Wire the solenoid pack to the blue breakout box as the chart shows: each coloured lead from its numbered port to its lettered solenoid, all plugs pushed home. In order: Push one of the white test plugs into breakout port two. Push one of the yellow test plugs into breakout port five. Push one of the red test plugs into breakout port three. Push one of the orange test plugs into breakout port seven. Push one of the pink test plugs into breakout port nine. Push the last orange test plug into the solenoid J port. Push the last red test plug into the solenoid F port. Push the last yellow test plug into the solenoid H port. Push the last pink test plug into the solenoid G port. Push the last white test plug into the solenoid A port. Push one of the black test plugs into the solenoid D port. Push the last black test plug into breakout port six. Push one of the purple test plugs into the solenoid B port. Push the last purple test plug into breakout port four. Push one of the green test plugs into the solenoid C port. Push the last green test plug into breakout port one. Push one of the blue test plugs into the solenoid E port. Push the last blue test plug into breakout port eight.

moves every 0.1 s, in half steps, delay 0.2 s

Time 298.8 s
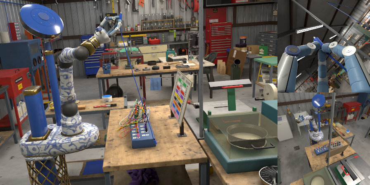C515 R474500591578443525554582518005t500483647i507500642m493500642e383552644

R497510499496496502500
hold
R498500501498498501500
hold
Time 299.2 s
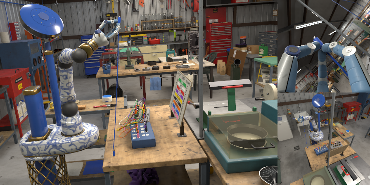C515 R472504591579446530551584517005t500483647i507500642m493500642e383552643

hold
hold
hold
hold
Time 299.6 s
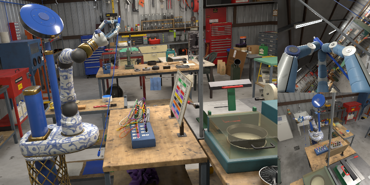C515 R472504591579446531551584517005t500483647i507500642m493500642e384552643

hold
R503500501
Re491500496
hold
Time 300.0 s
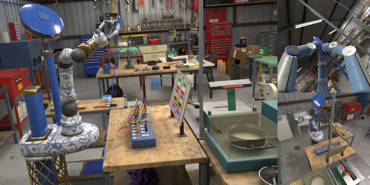C515 R472504592579446531551584517005t500483647i507500642m493500642e384552643

Re489500497
R501502511496500502500
R499508523491498505500
R499512539483498507500
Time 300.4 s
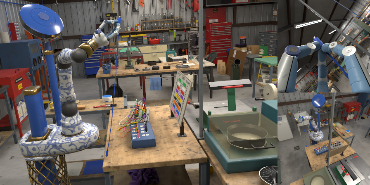C515 R472504592579446531551584517005t500483647i507500642m493500642e381552642

R496516550479498507500
R494524560475498509500
R495528574471500509500
R495534583466500509500
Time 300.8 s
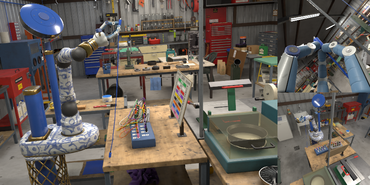C515 R472508601581455538547588506005t500483647i507500642m493500642e380551648

R495538590465500510500
R493542591466500512500
R495546590466498512500e488502569
R496548589466496512500
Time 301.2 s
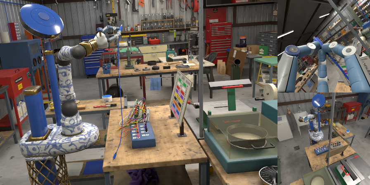C515 R471516620584471546541590484005t500483647i507500642m493500642e376550662

R500550587466494512500
R500552587465492515500
R496554584462488519500
R495556583461486521500
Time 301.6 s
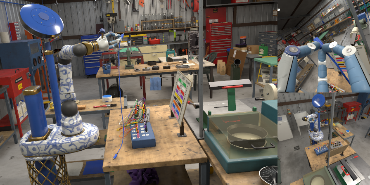C515 R470527640584490553534586462005t500483647i507500642m493500642e374551675

R498558579460484522500
R498560579458484523500e500508532
R499560576458484523500e501510536
R498564574459484520500
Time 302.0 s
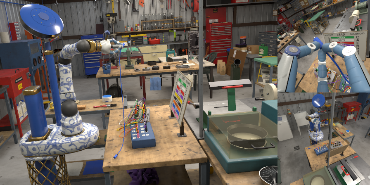C515 R469541659577520560527576441005t500483647i507500642m493500642e372553683

R497568573461484517500
R494570572460486515500
R494570572458486514500e492522552
R493570570454486512500e490524551
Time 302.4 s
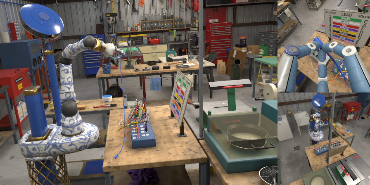C515 R468557675566548558526558423005t500483647i507500642m493500642e370556692

R492574568453484510500e481526549
R488576569450484509500
R487576567449484507500
R486576565449482507500
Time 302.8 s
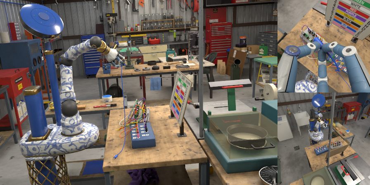C515 R466574691556571544531531410005t500483647i507500642m493500642e367562704

R482578563451480506500e478548560
R477580561455480505500e470556562
R472580561460480502500e462562555
R474578560462480498500e461568554
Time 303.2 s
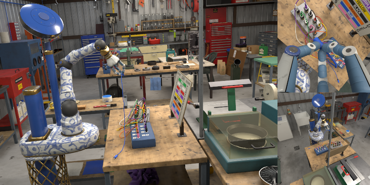C515 R463592705548585521544498410005t500483647i507500642m493500642e361573717

R479578562463478495500e466580558
R488576566463474495500e478594563
R494574572462472494500e486602558
R508568576462470494500e489588543
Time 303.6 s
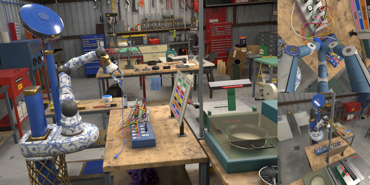C515 R457610718548587503557472423005t500483647i507500642m493500642e354591730

R521560580464468493500e498566529
R535556576466468492500e502536515
R544556572468468492500e501504502
R547558556471470493500e504484495
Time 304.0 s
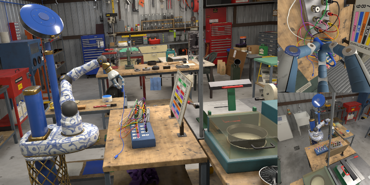C515 R459623733553584491568451446005t500483647i507500642m493500642e353605737

R547562536476474493500e507474492
R544564517483480494500e511472491
R537562505491486496500e513480495
R532558496496490497500e516492500
